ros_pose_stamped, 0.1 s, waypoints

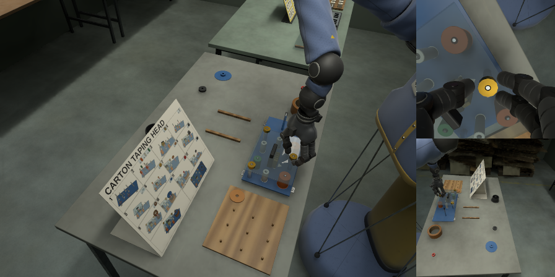R 504 48 99, 0 0 -100, -57 82 0, 29, tips 0 -27 177, 15 25 178, -15 26 178. Base. Camera 760 756 903, 5 -69 -73, -100 -8 0
pose: {position: {x: 0.5038, y: 0.0479, z: 0.0988}, orientation: {x: 0.301, y: -0.954, z: 0.001, w: 0.002}}
gripper: {position: 0.0295}
thumb: {thumb_x: 0.0000, thumb_y: -0.0267, thumb_z: 0.1767}
index: {index_x: 0.0152, index_y: 0.0250, index_z: 0.1781}
middle: {middle_x: -0.0152, middle_y: 0.0256, middle_z: 0.1785}
base: {forward: 0.0000, left: 0.0000, turn_left: 0.000}

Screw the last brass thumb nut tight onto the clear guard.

pose: {position: {x: 0.5052, y: 0.0480, z: 0.0986}, orientation: {x: 0.489, y: -0.872, z: 0.000, w: 0.002}}
thumb: {thumb_x: 0.0000, thumb_y: -0.0261, thumb_z: 0.1766}
index: {index_x: 0.0152, index_y: 0.0249, index_z: 0.1780}
middle: {middle_x: -0.0152, middle_y: 0.0257, middle_z: 0.1784}
